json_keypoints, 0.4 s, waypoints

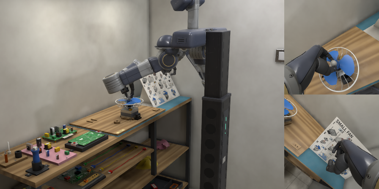R 358 -341 1049, 0 1 -100, 98 19 0, 14, tips 17 27 106, 17 68 108, 6 44 74, -10 41 66, -22 39 60. L 438 50 979, -4 -18 -98, -100 3 4, 10, tips 15 -29 124, 16 -62 126, 7 -45 63, -10 -43 56, -22 -41 51. Base. Camera -680 1646 1476, 52 -82 -24, -84 -53 -2
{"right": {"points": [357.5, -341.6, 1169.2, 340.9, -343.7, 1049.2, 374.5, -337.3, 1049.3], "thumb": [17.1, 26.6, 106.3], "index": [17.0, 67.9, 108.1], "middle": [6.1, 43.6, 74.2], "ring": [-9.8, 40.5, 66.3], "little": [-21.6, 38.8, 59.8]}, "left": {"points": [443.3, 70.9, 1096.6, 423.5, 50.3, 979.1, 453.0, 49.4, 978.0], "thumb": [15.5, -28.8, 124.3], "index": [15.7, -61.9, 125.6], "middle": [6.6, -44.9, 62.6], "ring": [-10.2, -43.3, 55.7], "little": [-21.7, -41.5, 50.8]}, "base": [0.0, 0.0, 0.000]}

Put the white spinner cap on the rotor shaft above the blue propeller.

{"right": {"points": [357.1, -341.9, 1169.0, 340.7, -344.5, 1048.9, 374.7, -337.6, 1049.1], "thumb": [17.0, 25.5, 107.2], "index": [16.6, 67.9, 108.3], "middle": [6.1, 43.2, 74.2], "ring": [-9.8, 40.1, 66.1], "little": [-21.4, 39.2, 59.6]}, "left": {"points": [443.6, 72.2, 1087.5, 428.6, 51.4, 969.8, 448.6, 50.8, 969.1], "thumb": [17.5, -43.9, 120.2], "index": [17.7, -48.2, 121.3], "middle": [6.6, -44.9, 62.5], "ring": [-10.4, -43.6, 55.5], "little": [-21.0, -40.5, 51.7]}, "base": [-0.4, 0.2, 0.000]}
